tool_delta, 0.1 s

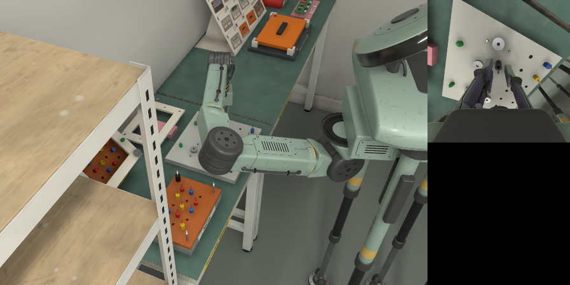R 14 1045 1149, 0 100 0, 100 0 3, 24. Base. Camera 1094, 0 71 71, 100 0 0

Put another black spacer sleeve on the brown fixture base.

R499500502 B500500500
